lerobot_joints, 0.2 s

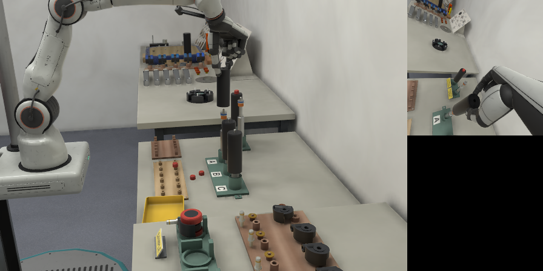R joints 5 17 75 -126 -79 142, 683 70 356, 0 0 -100, 66 75 -1, 24, tips 22 35 176, 22 98 178, 9 64 89, -14 60 79, -31 59 72. Torso joints 397. Base. Camera 425 -1483 701, 11 93 -35, 99 -13 -3
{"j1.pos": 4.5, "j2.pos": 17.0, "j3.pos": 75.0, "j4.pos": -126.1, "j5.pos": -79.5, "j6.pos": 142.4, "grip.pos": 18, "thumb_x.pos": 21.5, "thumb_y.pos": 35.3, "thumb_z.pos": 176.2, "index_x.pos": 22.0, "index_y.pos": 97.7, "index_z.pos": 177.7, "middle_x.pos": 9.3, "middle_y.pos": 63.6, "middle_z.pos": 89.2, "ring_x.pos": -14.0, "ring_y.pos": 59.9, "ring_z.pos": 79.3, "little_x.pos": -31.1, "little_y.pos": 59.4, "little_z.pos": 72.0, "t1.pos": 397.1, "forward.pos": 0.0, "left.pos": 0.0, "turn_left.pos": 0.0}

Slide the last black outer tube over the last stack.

{"j1.pos": 4.6, "j2.pos": 16.9, "j3.pos": 74.9, "j4.pos": -126.0, "j5.pos": -79.6, "j6.pos": 142.4, "grip.pos": 7, "thumb_x.pos": 23.6, "thumb_y.pos": 59.1, "thumb_z.pos": 170.1, "index_x.pos": 24.8, "index_y.pos": 74.9, "index_z.pos": 171.6, "middle_x.pos": 9.3, "middle_y.pos": 63.7, "middle_z.pos": 89.2, "ring_x.pos": -14.3, "ring_y.pos": 60.4, "ring_z.pos": 79.1, "little_x.pos": -30.5, "little_y.pos": 59.4, "little_z.pos": 71.9, "t1.pos": 397.3, "forward.pos": 0.0, "left.pos": 0.0, "turn_left.pos": 0.0}
